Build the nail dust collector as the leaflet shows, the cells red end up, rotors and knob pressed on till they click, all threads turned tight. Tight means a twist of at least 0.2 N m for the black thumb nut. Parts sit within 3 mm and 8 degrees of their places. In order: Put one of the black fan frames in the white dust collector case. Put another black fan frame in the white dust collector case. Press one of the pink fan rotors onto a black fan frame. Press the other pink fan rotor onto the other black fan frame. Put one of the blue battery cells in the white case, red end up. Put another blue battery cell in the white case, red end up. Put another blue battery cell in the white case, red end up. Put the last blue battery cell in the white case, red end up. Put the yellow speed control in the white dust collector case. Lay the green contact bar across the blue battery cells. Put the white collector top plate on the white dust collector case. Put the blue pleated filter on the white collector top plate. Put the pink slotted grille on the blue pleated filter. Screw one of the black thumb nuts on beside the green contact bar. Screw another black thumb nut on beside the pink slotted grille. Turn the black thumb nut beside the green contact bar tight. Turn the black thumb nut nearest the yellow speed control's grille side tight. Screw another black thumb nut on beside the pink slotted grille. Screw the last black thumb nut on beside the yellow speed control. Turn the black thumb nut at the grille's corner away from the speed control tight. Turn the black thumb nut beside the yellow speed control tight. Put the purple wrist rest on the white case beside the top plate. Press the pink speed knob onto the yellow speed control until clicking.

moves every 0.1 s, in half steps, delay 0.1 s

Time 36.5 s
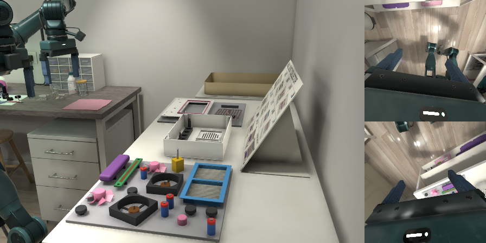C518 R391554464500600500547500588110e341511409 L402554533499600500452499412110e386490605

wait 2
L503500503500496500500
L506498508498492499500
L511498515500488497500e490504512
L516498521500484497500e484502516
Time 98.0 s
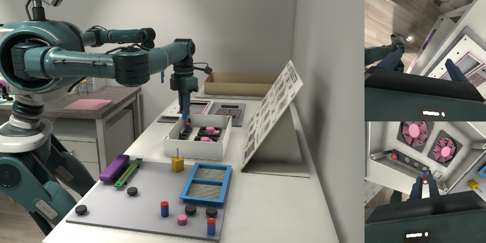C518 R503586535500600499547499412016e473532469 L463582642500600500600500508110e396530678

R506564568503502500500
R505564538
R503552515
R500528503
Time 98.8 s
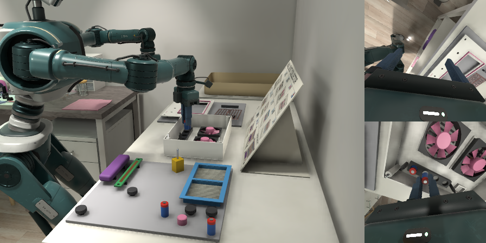C518 R504600547500600501546500411016e474539478 L463582642500600500600500508110e396530678

R498514499
R500516500
R501510498
R500506500
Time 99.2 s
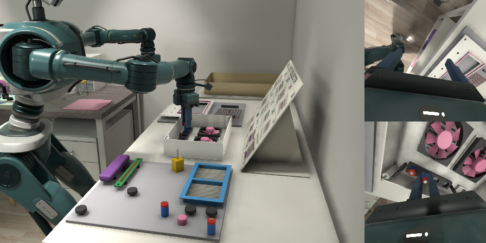C518 R504603547500600499546499411016e474540479 L463582642500600500600500508110e396530678

R500506500
R500506500
hold
hold
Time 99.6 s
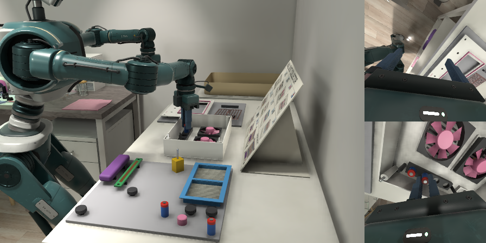C518 R504604547500600499546499411016e474541479 L463582642500600500600500508110e396530678

R500508500
R500516500
R500514500
R500506500500500500510
R500500500500500500509
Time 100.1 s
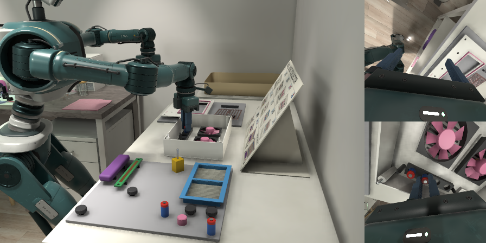C518 R504606547500600499546499411016e474542479 L463582642500600500600500508110e396530678

hold
hold
R500496500
R500478500
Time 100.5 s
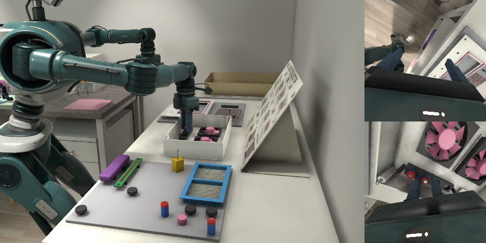C518 R504606547500600499546499411025e474542479 L463582642500600500600500508110e396530678

R500456497
R499430489501502498500
R496418473500504500500
R493436440500508500500
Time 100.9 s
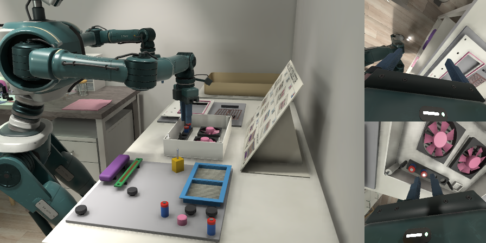C518 R504593544500600500545499410025e474536475 L463582642500600500600500508110e396530678

R492464410500512500504
R489486392500514500500
R487494390499514502500
R487500390499516502500
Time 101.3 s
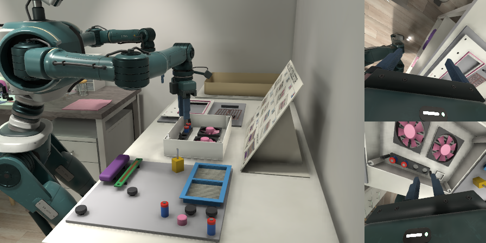C518 R501588523501600500536499407029e468533456 L463582642500600500600500508110e396531678

R489502392499516502500
R488502389500514500500
R488500389500514500500
R490500390499516502500e439490426
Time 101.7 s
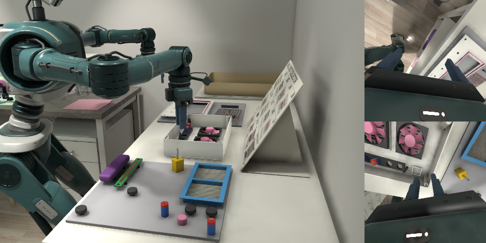C518 R499588500501600500525500403029e457534438 L463582642500600500600500508110e396530678

R489500392499516502500
R490500390500514500500
R489500392500514500500
R487502390499516502500
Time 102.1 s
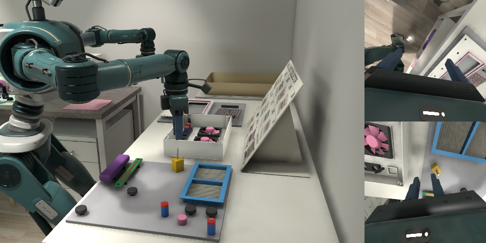C518 R497588478500600500515500401029e443532425 L463582642500600500600500508110e396531678

R487502390499516502500
R489500392500514500500
R488498389500514500500
R489500392500514500500
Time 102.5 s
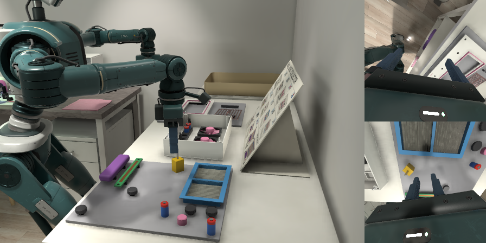C518 R494588455500600500504500400029e429532417 L463582642500600500600500508110e396531678

R489502392499516502500
R487504390499516502500
R487506390500514500500
R489520397498514499500
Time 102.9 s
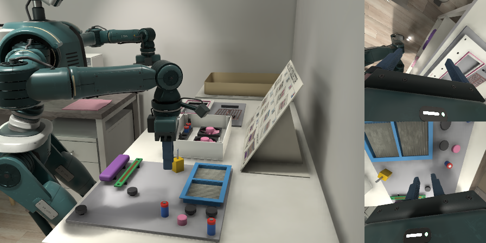C518 R491589432499600500493500400029e419531413 L463582642500600500600500508110e396531678

R492536410498514499500
R494544438
R497542469500504500500
R501526490
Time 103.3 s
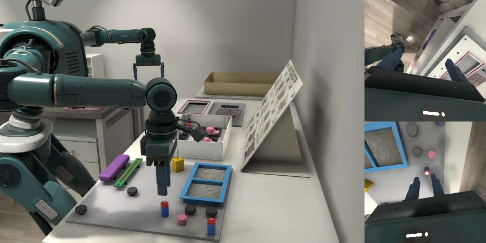C518 R490597418499600500487499401029e416532412 L463582642500600500600500508110e396531678

R501510498
hold
hold
hold
R500516500
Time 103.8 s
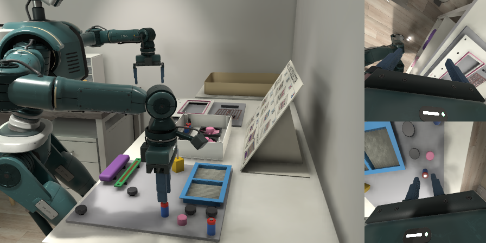C518 R490598418499600499486499401029e416532412 L463582642500600500600500508110e396531678

R500532500
R500538500
R502532501
R499518502
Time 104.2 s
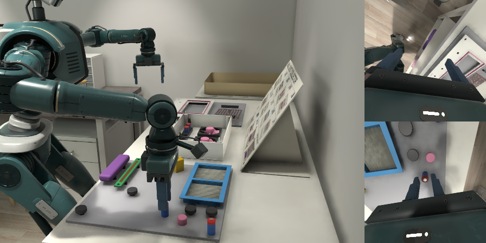C518 R490605418499600499486499401029e417533413 L463582642500600500600500508110e396531678

R500506500
R500500500
R500500500498500499471
hold
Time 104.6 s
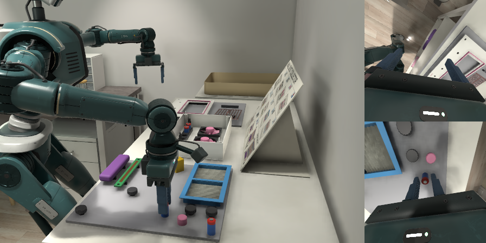C518 R490606418500600499486499401025e417533413 L463582642500600500600500508110e396531678

R500500500
hold
hold
hold
R500480500
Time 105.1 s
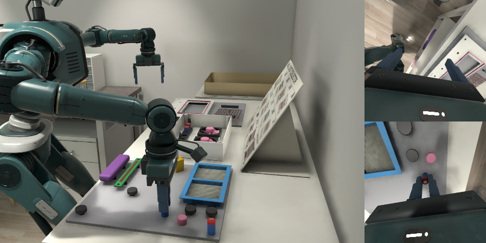C518 R490606418500600499486499401016e417533413 L463582642500600500600500508110e396531678

R500456503
R501428511
R501416527
R505424554502502501500
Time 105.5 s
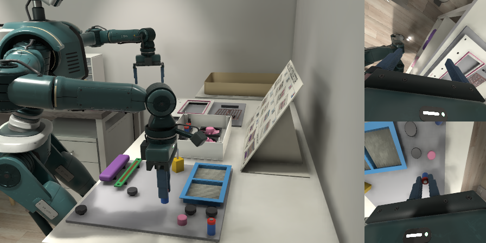C518 R490592421500600499486499401016e416531412 L463582642500600500600500508110e396531678

R507444579
R510468597e535496508
R510486604500502500500e541496510
R510498607e545498514
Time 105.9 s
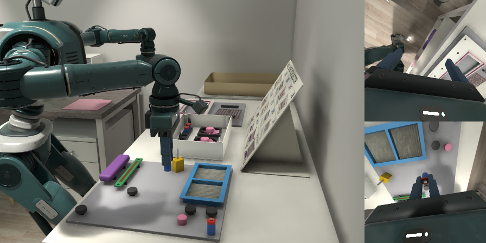C518 R492584439500600499485499401016e422530414 L463581642500600500600500508110e396530678

R510500607500502500500e553502518
R511500608e558504525
R511500608502502501500e562500528
R510500607
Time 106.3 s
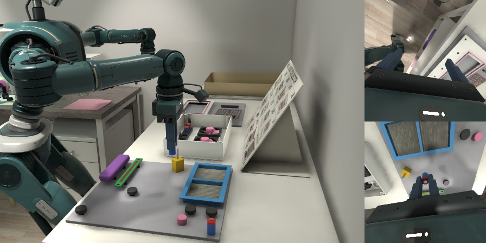C518 R494584462500600499484499401016e433531419 L463582642500600500600500508110e396530678

R510500607500502500500
R510500607500502500500
R511500608501502498500
R511500605501502498500
